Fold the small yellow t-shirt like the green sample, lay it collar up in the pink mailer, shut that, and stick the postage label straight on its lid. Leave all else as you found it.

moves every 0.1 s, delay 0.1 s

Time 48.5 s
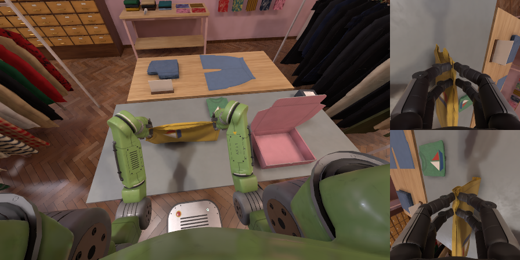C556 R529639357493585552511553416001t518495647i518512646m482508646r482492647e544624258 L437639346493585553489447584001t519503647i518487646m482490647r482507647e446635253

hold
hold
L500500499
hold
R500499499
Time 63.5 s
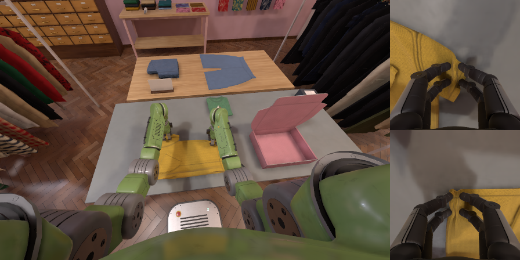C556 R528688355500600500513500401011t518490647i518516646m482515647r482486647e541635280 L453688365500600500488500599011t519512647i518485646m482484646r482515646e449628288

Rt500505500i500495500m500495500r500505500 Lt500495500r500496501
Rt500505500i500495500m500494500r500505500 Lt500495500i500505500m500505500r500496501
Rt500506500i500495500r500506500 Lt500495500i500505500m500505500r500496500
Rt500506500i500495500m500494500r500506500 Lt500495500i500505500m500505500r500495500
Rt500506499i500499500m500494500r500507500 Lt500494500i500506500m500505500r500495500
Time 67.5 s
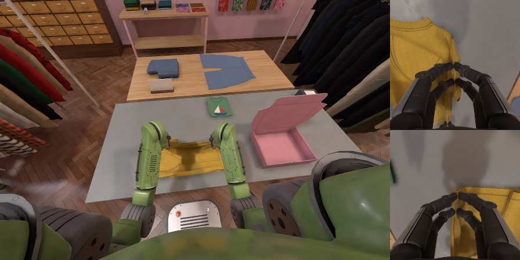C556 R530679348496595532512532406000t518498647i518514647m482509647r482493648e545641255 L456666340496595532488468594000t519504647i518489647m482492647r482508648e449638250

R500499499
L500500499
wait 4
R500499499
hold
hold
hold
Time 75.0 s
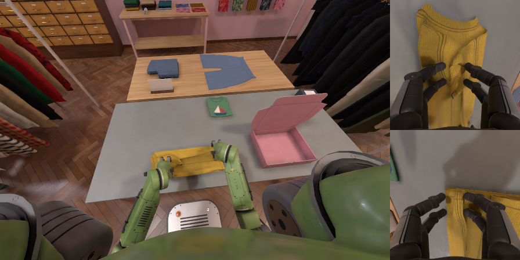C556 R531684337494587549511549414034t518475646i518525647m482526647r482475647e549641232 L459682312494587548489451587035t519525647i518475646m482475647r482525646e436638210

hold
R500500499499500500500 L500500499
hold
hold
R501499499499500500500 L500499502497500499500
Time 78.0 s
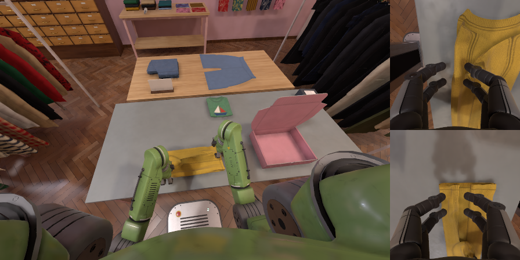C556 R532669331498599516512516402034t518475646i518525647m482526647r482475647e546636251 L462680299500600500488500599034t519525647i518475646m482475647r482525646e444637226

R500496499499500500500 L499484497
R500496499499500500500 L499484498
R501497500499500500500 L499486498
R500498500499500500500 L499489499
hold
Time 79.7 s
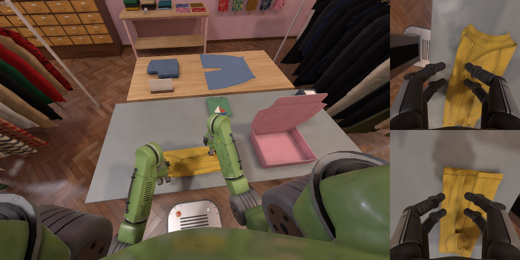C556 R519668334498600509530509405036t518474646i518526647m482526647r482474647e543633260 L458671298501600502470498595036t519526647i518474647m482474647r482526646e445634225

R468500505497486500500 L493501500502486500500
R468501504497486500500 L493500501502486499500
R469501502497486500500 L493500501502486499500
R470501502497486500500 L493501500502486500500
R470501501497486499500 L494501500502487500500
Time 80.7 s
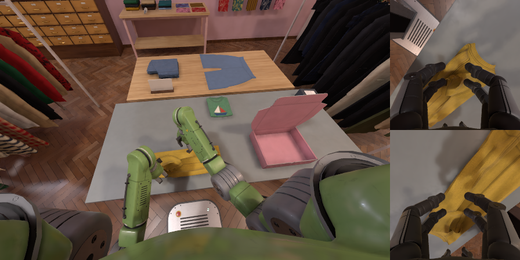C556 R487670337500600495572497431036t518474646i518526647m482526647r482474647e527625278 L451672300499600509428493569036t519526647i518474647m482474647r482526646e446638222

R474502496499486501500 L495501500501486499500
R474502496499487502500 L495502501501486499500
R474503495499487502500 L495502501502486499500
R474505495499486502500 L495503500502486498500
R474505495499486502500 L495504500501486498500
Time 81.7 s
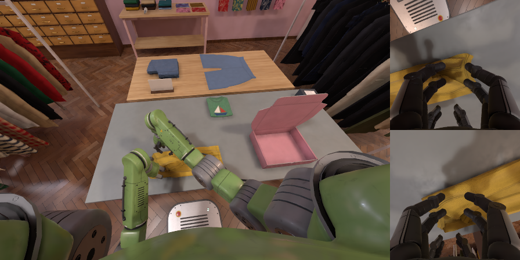C556 R456675333501599490598497480036t518474646i518526647m482526647r482474647e510620285 L445676301499599513402496520036t519526647i518474647m482474647r482526646e448641221

R477507494499486502500 L497505500501486499500
R479506494499487502500 L497505500502487499500
R481505495500488502500 L497505500502488499500
R485505495500490502500 L498504500501491499500
R489504496500493502500 L499503500500493499500
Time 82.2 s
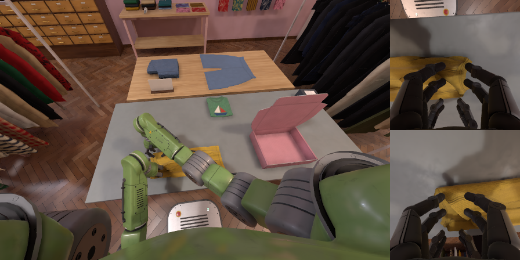C556 R444679330502599488600499505036t518474646i518526647m482526647r482474647e502617288 L443679302498599515400499494036t519526647i518474647m482474647r482526646e449642220

R495501498500497501500
L501500500500499500500
R501499499
hold
hold
hold
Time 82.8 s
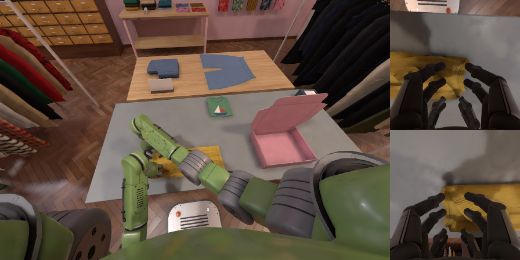C556 R440680329502599488599500512036t518474646i518526647m482526647r482474647e499616288 L442680302498599515401500488036t519526647i518474647m482474647r482526646e449643220

L501499498
hold
hold
hold
R501502499 L501503500
R501505498 L501506500
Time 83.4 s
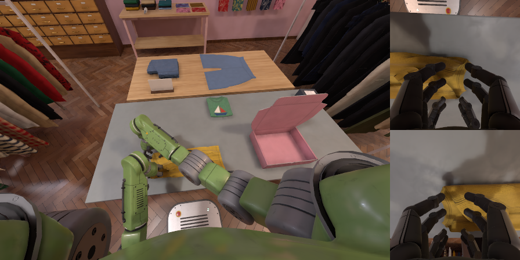C556 R440680329502599488599500512036t518474646i518526647m482526647r482474647e500616288 L442680302498599515401500488036t519526647i518474647m482474647r482526646e450643220

R500508498501499500500 L500508500499500500500
R500510498 L500509500
R500510498 L500510500499500500500
R500510497 L500511500
R500509498501500501500 L500509500499500500500
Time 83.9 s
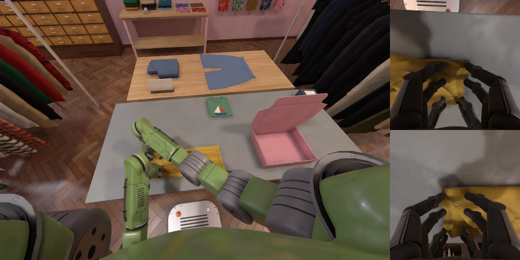C556 R440685328502599488599500513036t518474646i518526647m482526647r482474647e499617288 L442685302498599513401500488036t519526647i518474647m482474647r482526646e450643220

R500507498 L500506500
R501504498 L500504500499500500500
hold
R501502499
hold
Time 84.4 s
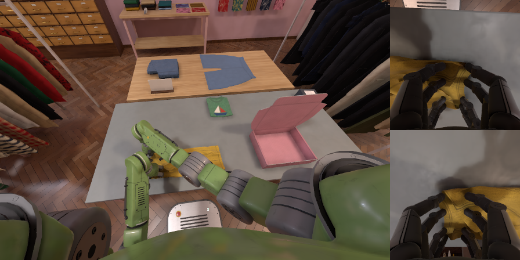C556 R439688328501599490599500513037t518474646i518526646m482526647r482474647e499618288 L441688303499599512401501488036t519526647i518474646m482474647r482526646e449644221

R501502499500500500500t500501500m500499500r500501500 Lt500498500i500499501m500501500r500499500
Rt500505500i500496500m500495500r500505500 Lt500495500i500503501m500505500r500495500
Lt500495500
Rt500504500m500495500r500505500 Lt500495500m500505500
Rt500504500i500496500m500495500r500505500 Lt500495500i500504501m500505500r500495500
Rt500504500m500495500r500505500 Lt500495500m500505500
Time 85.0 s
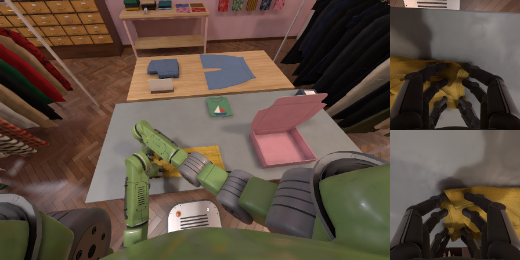C556 R439688328502599490599500513030t518479646i518525646m482521647r482478647e499618288 L442687303499599512401501488029t519521647i518476646m482478647r482522646e449644221

Rt500504500i500496501m500495500r500505500 Lt500495500i500504500m500505500r500496500
Rt500504500m500495500r500505500 Lt500494500i500505500m500505500r500495500
Rt500504500i500496501m500495500r500505500 Lt500494500m500505500
Rt500504500i500495500m500495500r500505500 Lt500494499m500505500r500495500
Rt500505500i500495500m500495500r500505500 Lt500494499i500499500m500505500r500495500
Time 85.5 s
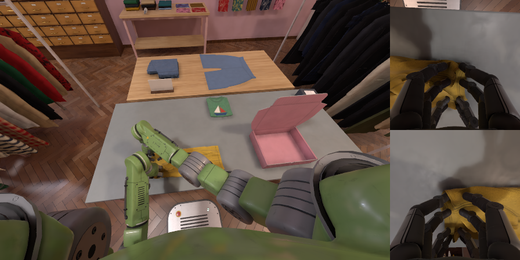C556 R439688328501599490599500513021t518485646i518522647m482515647r482485647e499618288 L441687303499599512401501488019t519514647i518478646m482485647r482516646e449644221

Rt500505500i500495500m500495500r500505500 Lt500494499m500505500r500495500
Rt500505500i500495500m500494500r500505500 Lt500495500m500505500r500495500
Rt500505500m500494500r500505500 Lt500495500i500499501m500506500r500495500
Rt500505500i500495500m500494500r500505500 Lt500495500i500498501m500506500r500495500
Rt500505500m500494499r500506500 Lt500495500m500506500r500495500
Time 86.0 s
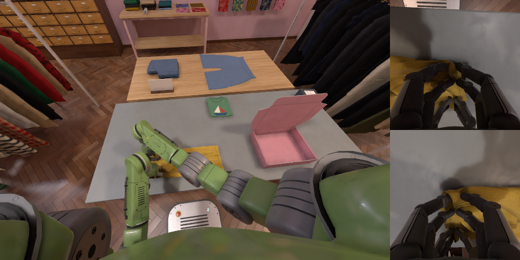C556 R439688328501599490599500513011t518490647i518518646m482508647r482491647e499618287 L441688303499599512401501488014t519507647i518478646m482491647r482510647e449644221

Rt500505500i500495500m500492499r500507499 Lt500495500m500506500r500495500
Rt500506499i500501500r500508498 Lm500506499r500493500
R501502499t500504498i500495498m500491496r500509496 Lr500493499
Rt500518490i500473488m500470482r500530483 Lt500488494i500515496m500519490r500482491
Rt500529480i500457474m500455465r500545465 Lt500475484i500534485m500537474r500464475
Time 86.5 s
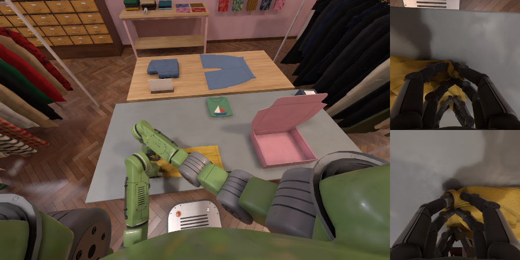C556 R439688328501599490599500513005t518496647i518517646m482507649r482492649e499618288 L441687303499599512401500488010t519502648i518477646m482495649r482507649e450644221

Rt500533474i500452465m500449454r500551454 Lt500466473i500548470m500550455r500452457
Rr500548456 Lt500468474i500546470m500550453r500452455
Rm500452456 L501501498r500453456
Lm500549454
Rt500532475 Lr500453457
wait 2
R503498500 L503497499
R506493500500500501500 L505493499501500500500
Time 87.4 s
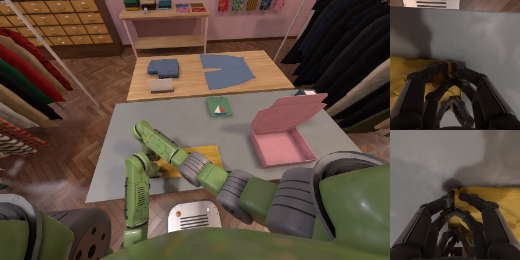C556 R439688328501599490599500513000t518499645i518514645m482504647r482496647e499618287 L442688303499599512401500488001t519497645i518481645m482496648r482504647e450644221

R508488500500500502500 L508489500
R510484500499500503500 L510485500501500501500
R512482501499500503500 L512482500502500500500
R514482501499500503500 L514482501
R515482502498500504500 L515482501501500499500
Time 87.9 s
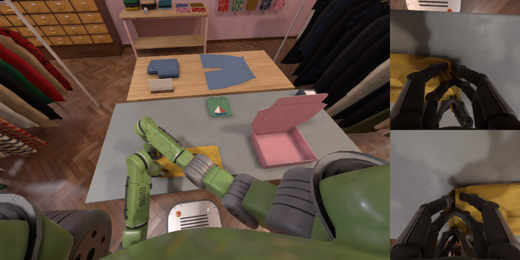C556 R443681328497599489599504513000t518499645i518514645m482504647r482496647e504620286 L446681303499599514401501488000t519497645i518481645m482496648r482504647e448643221

R516483502498500504500 L516482501501500499500
R517483502498500504500 L517483501501500498500
R517483501498500503500 L517484501501500498500
R518484501498500503500 L517484502501500499500
R518485502499500504500 L518484502501500499500
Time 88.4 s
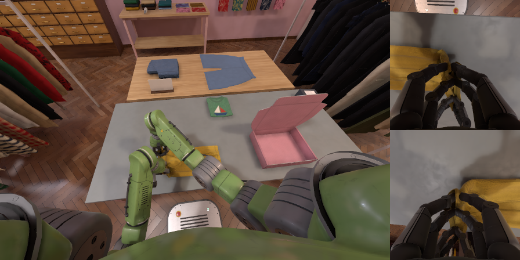C556 R451672329490599486599512512000t518499645i518514645m482504647r482496647e512621284 L454672304501599516401503488000t519497645i518481645m482496648r482504647e446642224

R518485502499500504500 L518485501501500498500
R519486502498500504500 L518486501501500498500
R519487501498499504500 L518487502501500498500
R519487502499499504500 L519487502
R519487502499500504500 L519487501500500498500
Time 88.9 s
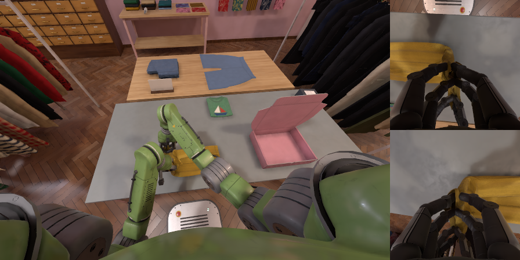C556 R461664331482597484597520512000t518498645i518514645m482504647r482496647e520622283 L464664305504598518401506488000t519497645i518481645m482496648r482504647e445641229

R520487502499500504500 L519488501
R520488502499500504500 L520488502500500498500
R520489502498500504500 L520488502
R521489502498500505500 L520488501501500498500
R522490502499500505500 L521489501
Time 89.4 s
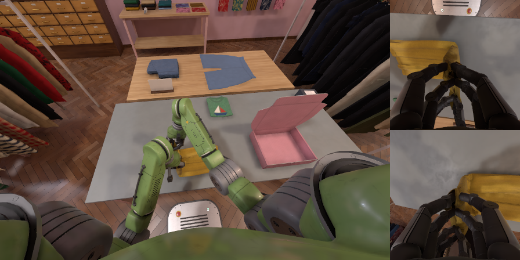C556 R470658332475595482595527512000t518498645i518514645m482504647r482496647e527621281 L473658307506598518401509487000t519497645i518481645m482496648r482504647e446637235

R521491501499500504500 L520490502500501498500
R519492501499499503500 L519491502500501498500
R516493502499499503500 L516493501
R513494501499500503500 L513494500
R508496500 L507496500500500499500
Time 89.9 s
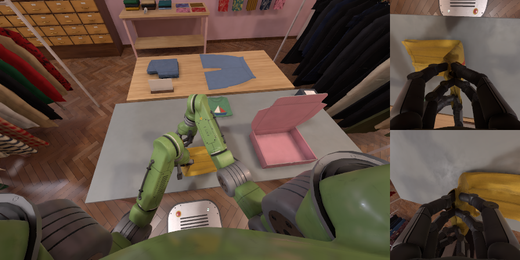C556 R481653333467592480593536512000t518498646i518514645m482504647r482496647e533619279 L484653308509598518401511488000t519497645i518481645m482496648r482504647e448633240

hold
L500499499
Le494485490
R500500499 Le494485490
Le494485490
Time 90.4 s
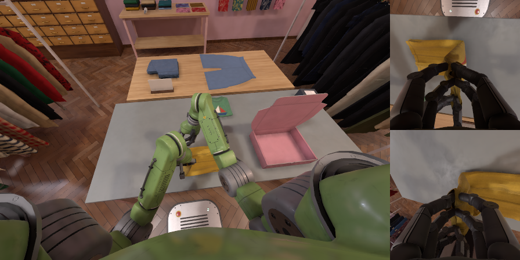C556 R484652333465592480592537511000t518498646i518514645m482504647r482496647e534619279 L486652308510598518401512488000t519497645i518481645m482496648r482504647e448633241

hold
R500500499
hold
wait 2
R505501500500500501500 L505501500
R510502500 L510503500
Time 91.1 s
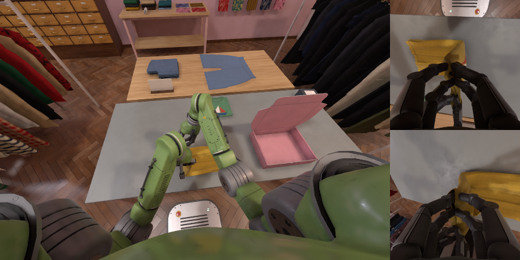C556 R484652333465592480592537511000t518498646i518514645m482504647r482496647e534619279 L486652308510598518401512488000t519497645i518481645m482496648r482504647e448633241

R515504501500500502500 L515504501e503502505
R518506501499500503500 L518505502501500499500e503501505
R520507501499500503500 L519506501e504501505
R520508502499500503500 L520507501500500499500e505501505
R520508502499500503500 L520508501500500498500e505502506
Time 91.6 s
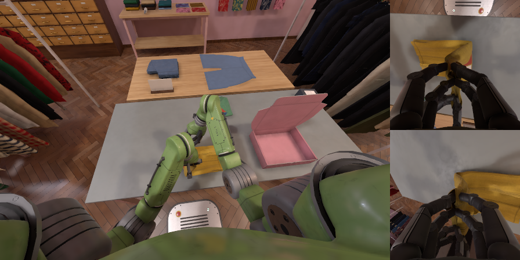C556 R491655334461590479590541511000t518498646i518514645m482504647r482496647e537620277 L494654309510598519402513488000t519497645i518481645m482496648r482504647e450634243

R519509501499500503500 L519508502e506503505
R519509502499501503500e504501499 L518509502e506506506
R519510502499501503500e507503499 L518509501e504503504
R518510501499500503500 L518510501500500498500
R517510501500500503500 L517510501
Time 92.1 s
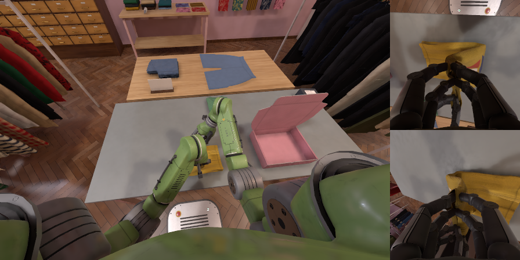C556 R502659336456587477588547509000t518498646i518514645m482504647r482496647e542621275 L505659310512598519402514488000t519497645i518481645m482496648r482504647e454634247

R517511502500500502500 L516511501
R517511502 L516511501
R516512501500500501500 L516512501
R516513501 L516513501500500499500
R515513501499501501500 L515514501
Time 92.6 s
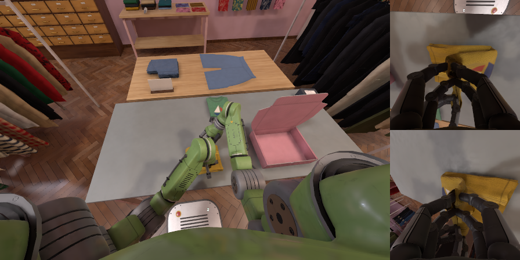C556 R511666337452585477586551509000t518498646i518514645m482504647r482496647e544623275 L514666312513597519402515488000t519497645i518481645m482496648r482504647e457637250

R515514501 L514514501
R515515501500500501500 L514515501500501499500
R514515501 L514515501
R513514501500500501500 L513514501500500499500
R511513500 L511514500
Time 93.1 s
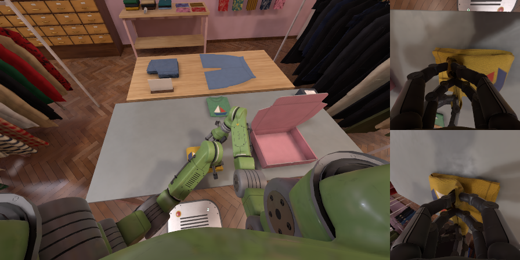C556 R520674338450583476585553508000t518498646i518514645m482504647r482496647e547625276 L522674313514597518402516488000t519497645i518481645m482496648r482504647e461639252

R509511500500501500500 L509512500500500498500
R506509500 L506509500
R503504500
R501501499500500500500 L500500499
hold
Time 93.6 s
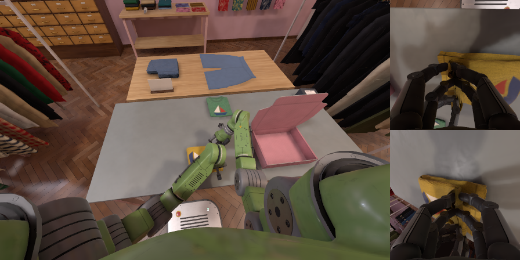C556 R524679338449583476584554507000t518498646i518514645m482504647r482496647e548626277 L527680313515597518402517488000t519497645i518481645m482496648r482504647e462640252

Le502503502
R499499499
hold
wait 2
R499499499 L499500499
R498499499 L498500499
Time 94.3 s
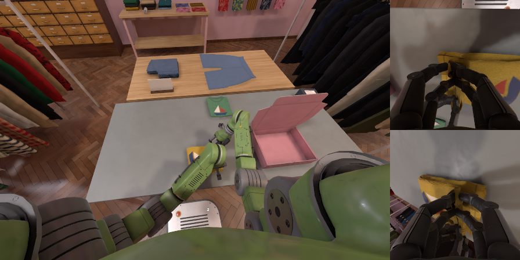C556 R524680338449583476584554507000t518498646i518514645m482504647r482496647e548626277 L527680313515597518402518488000t519497645i518481645m482496648r482504647e462640253

hold
L499499499
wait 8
R498501499 L498501498
R496502499 L496503498
R496503499501500499500 L495504498500500499500
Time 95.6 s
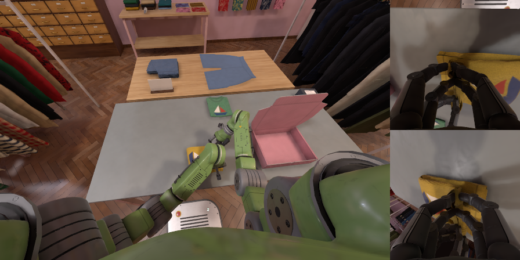C556 R524680338449583476584554507000t518498646i518514645m482504647r482496647e548627277 L526680313515597518402518488000t519497645i518481645m482496648r482504647e461640252

R496502499 L495504498
R497501499500500499500 L497503498500500499500
hold
hold
hold
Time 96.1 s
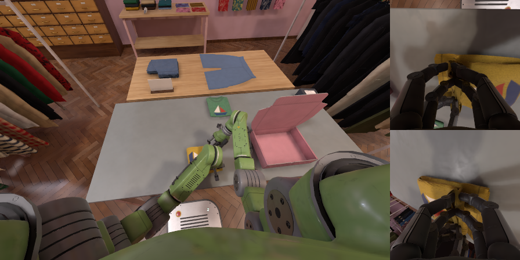C556 R522681338451584476585552507000t518498646i518514645m482504647r482496647e547627276 L525682313517597518403519488000t519497645i518481645m482496648r482504647e460641251

R500499499t500532476i500454467m500453457r500547457 L500499499t500470475i500545471m500549455r500454458
R501499499t500520485i500465479m500465472r500535473 L501499499t500482485i500535481m500537471r500466473
R502499499500500499500t500496497i500490495m500495493r500505493 L502499500501500499500t500508498i500513496m500505492r500495493
R502499500t500477501i500511501m500519499r500481499 L502499500t500527501i500494501m500480498r500519499
R502498500t500475501i500516502m500522500r500478500 L502499499500500499500t500529502i500489503m500477500r500521501
R502498500500500499500t500476502i500520503 L502499499t500526502i500484504r500520502
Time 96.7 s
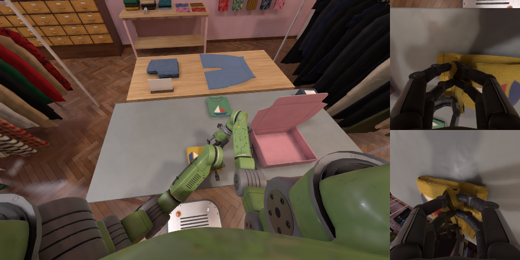C556 R523681339451584476585552507013t518485645i518515644m482511645r482489645e547627277 L526682313518597518403520488014t519513645i518483644m482489645r482511645e460641251

R502498499t500491500i500509501 Lt500510501i500492502
R502498499t500499500 L501499499500500499500t500501500i500498500
R502499499500499499500t500503500i500499500 L502499500t500499500i500503499m500502500r500498500
R502499500 L502499500t500496499i500509498m500509498r500491498
R502498500 L502500499500500499500t500492498i500514496m500515496r500485496
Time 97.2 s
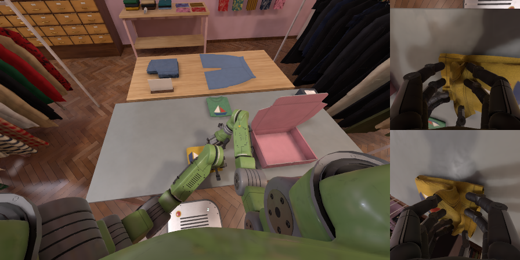C556 R525680339453585476586550508040t518472646i518528646m482527647r482473646e548626277 L527681313519597518403521488040t519529646i518473647m482475647r482525646e460641251

R502498499499500499500 L502500499t500491498i500514496m500514496r500486496
R502499499 L502499500t500495500i500507499m500507499r500493499
R501499500 L501499499501500499500i500501501m500501501r500499501
R501499500 L500499499
Lr500501502
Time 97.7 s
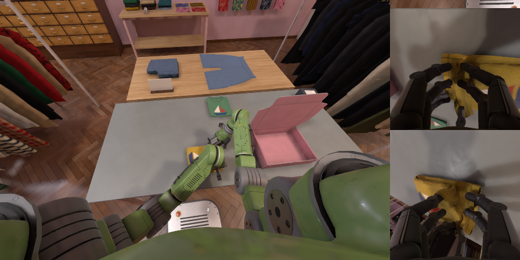C556 R526680339453585475586550507039t518473646i518527646m482527647r482473646e548625278 L528681313520596518403522488019t519521645i518486644m482488644r482512644e461641252

Li500499501m500499501r500501501
Li500498501m500498501r500501501
L500500499t500501501r500502501
R502499499501500498500 L502499499499500499500
R505500499501500497500 L504498500499500497500i500499501m500499501
R507501500502501497500 L505497501499501496500
R508501500502501496500 L507496501499501495500t500499500
